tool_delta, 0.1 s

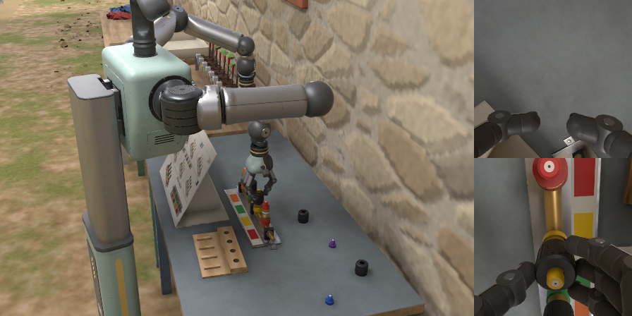R 73 890 1499, 1 100 -1, -96 1 -28, 31, tips 0 -23 145, 23 19 146, 0 26 147, -23 19 146. L 37 808 1943, 1 100 0, 91 -1 -41, 20, tips 0 20 129, 23 -102 129, 0 -18 130, -23 -102 129. Base. Camera 1006, 0 45 89, 100 0 0

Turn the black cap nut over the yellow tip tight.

R501500500499500553485t500504499i500502500m500492498r500500500 L500500500500500500501t500500500i500500500m500500500r500500500 B500500500
